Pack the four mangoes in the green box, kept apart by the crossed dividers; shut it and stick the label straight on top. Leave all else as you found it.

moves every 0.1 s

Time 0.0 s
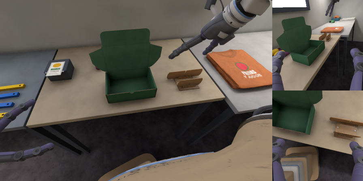C552 R549563339475590535593512534126t500426646i500574647e616497291 L437575279576507564563510423126t500575646i500426647e386587181 E474552

R500499499t500501500i500499500 L500499499t500499500i500501500
R501500500499502502500t500512500i500488500 L498499500502501502500t500488500i500512500
R502501502498505504500 L494498501505503504500i500512500
R503504504496510508500t500511499i500489499 L489497503509505508500t500489500i500511500
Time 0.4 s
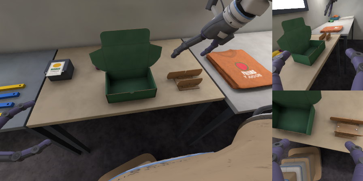C552 R549564340473590535594517528110t500437646i500562647e617498292 L435575280578507562560516422110t500564646i500437647e385586182 E474552

R504507505494514511500t500507499i500490499 L484497505513506512500t500493500i500511500
R503508506493516513500t500506500i500489500 L481498506516508514500t500494500i500511500
R501508506492518515500t500505500i500488500 L478499507518509516500t500495500i500511500
R498509506490519516500t500506500i500488500 L477499507518509517500t500494500i500511500
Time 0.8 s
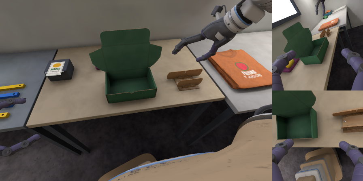C552 R550568342463587532592538502089t500444646i500550647e622508293 L427575283583510555545547424090t500556646i500449647e379580188 E474552

R496509505490518517500t500507500i500488500 L478500507518509517500t500493500i500511500
R493509504489517516500t500508500i500495500 L479502507518509517500t500492500i500504500
R491508503489517516500t500508500i500496500 L479504507518509518500t500492500i500504500
R488509502488517516500t500508500i500498500 L478506506519509518500t500492500i500504500
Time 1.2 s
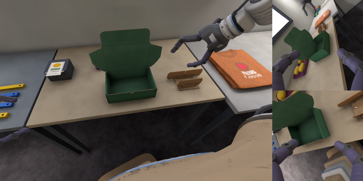C552 R546572344450582529577557471072t500454646i500542647e626521296 L417577286586518547519574435073t500546646i500457647e372570197 E474552

R487508501487516516500t500497500i500497500 L480508506518509518500t500497500i500500499
R485508501486515516500t500503500i500487499 L480509506518509518500t500498500i500511499
R484508501485515516500t500504500i500499500 L480509505518510519500t500498500i500501500e491470521
R483508500483514515500t500511499i500489498 L480510505518510519500t500494499i500509499e492468519
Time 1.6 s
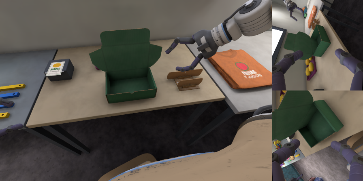C552 R538576345438575524553562443061t500458646i500535646e627530297 L408581288586529541490590457064t500543646i500463646e368560206 E474552

R482508499482513514500t500503500i500506500 L480510505517509519500t500497499i500497500e495470516
R481507498482512514500 L481510504516509519500t500499500e497474517
R481507498481512514500i500507501 L480510504516509519500e499476516
R480508498481512513500 L481511504516509519500e500479514
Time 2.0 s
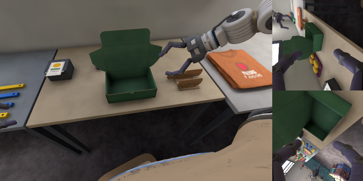C552 R530579345428567516529551419063t500460646i500539646e626529299 L400586291582542539462591483063t500541646i500461646e367548212 E474552

R479509499480512512500 L481511504516509520500
R477509498479512510500 L480511503516509520500
R475511498478512509500 L480511502516510520500
R475512498479511506500 L480509501516510520500
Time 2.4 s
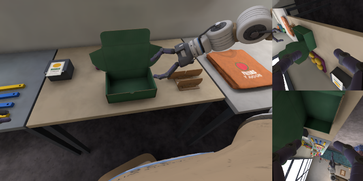C552 R519584344422562509507524403064t500460646i500540647e620522305 L391592292573555539437577511064t500541646i500460646e367542216 E474552

R475513498479510503500 L479508501515510520500
R479510497483508502500 L479508499514510520500
R484508497487506501500 L478508498514510521500
R491504498492503501500 L478507497514510521500
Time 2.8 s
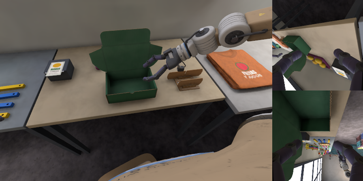C552 R511589344421562503497501400064t500460646i500540647e611518313 L381596292561567542421550535064t500541646i500460646e367538215 E474552

R497500498497501500500 L479505497513510521500
L479505496512510521500
L480505496511509519500
L483504497509507516500
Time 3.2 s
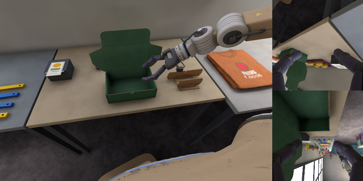C552 R511589343421562503496500400064t500460646i500540647e609518314 L371599291547575547417519553064t500541646i500460646e366537210 E474552

L488502498507505512500
L493501498504503507500
L498500498502501503500
hold
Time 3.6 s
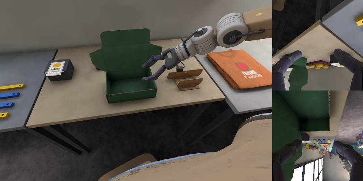C552 R511589344421562503496500400064t500460646i500540647e609518314 L368600291542576549418508557064t500541646i500460646e365537207 E474552

L501498499
hold
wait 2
R501497499 L502497498
R502497499
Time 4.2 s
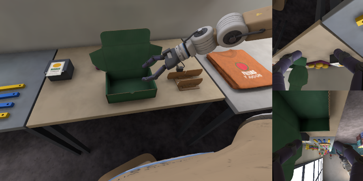C552 R511589344421562503496500400064t500460646i500540647e609518314 L368600291542576549418509557064t500541646i500460646e365537207 E474552

hold
hold
hold
B501501497
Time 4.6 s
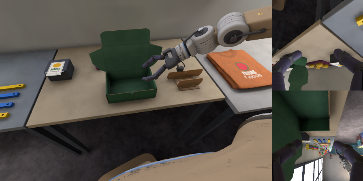C552 R511589344421562503496500400064t500460646i500540647e610518314 L368600291542576549418509557064t500541646i500460646e365537207 E474552

B504502489
R500499499 B507505477
B511507466
B515509456
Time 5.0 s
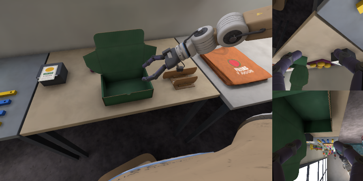C552 R511589344421562503496500400064t500460646i500540647e609518315 L368600291542576549418509557064t500541646i500460646e365537207 E474552

B519511445
B521513437
B523514432
B525515427
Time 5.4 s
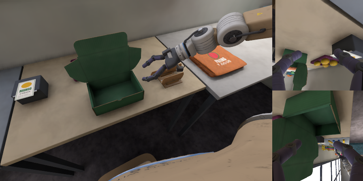C552 R511589344421562503496500400064t500460646i500540647e608518317 L368600291542576549418509557064t500541646i500460646e367537202 E474552

B526515422
B526515421
B527515420
B527516421
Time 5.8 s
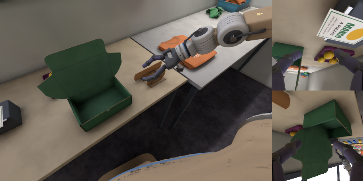C552 R511589344421562503496500400064t500460646i500540647e609518316 L369600291542576549418509557064t500541646i500460646e367537202 E474552

B525515427
B523514430
B521512438
B518511446
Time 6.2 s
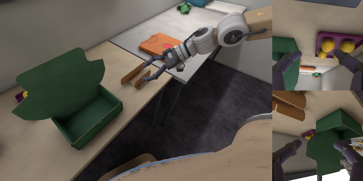C552 R511589343421562503496500400064t500460646i500540647e609518316 L369600290542576549418509557064t500541646i500460646e367537203 E474552

B515509455
B511507466
B508505476
B504502489
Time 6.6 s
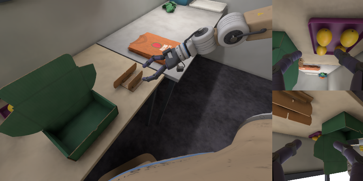C552 R511589343421562503496500400064t500460646i500540647e610518314 L369600290542576549418509557064t500541646i500460646e366537206 E474552

hold
hold
hold
hold
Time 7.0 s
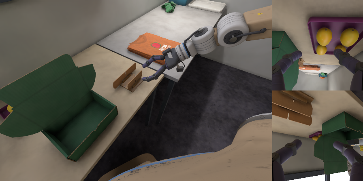C552 R511589343421562503496500400064t500460646i500540647e610518314 L368600291542576549418509557064t500541646i500460646e365537207 E474552

hold
E512500
E538501
E572502
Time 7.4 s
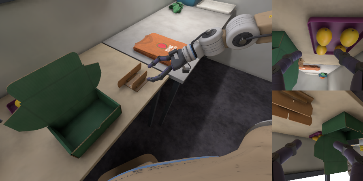C552 R521589342422562509488500401064t500460646i500540647e616518305 L374600301546576545423509563064t500541646i500460646e364537218 E479552

E601503
E615503
E610503
E586502
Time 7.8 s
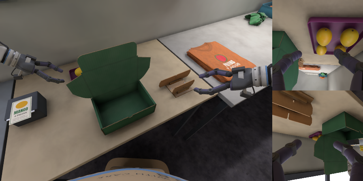C553 R569588322434562543445500416064t500460646i500540647e638518246 L419600351561576520459509591064t500541646i500460646e373536281 E506552

hold
hold
hold
hold
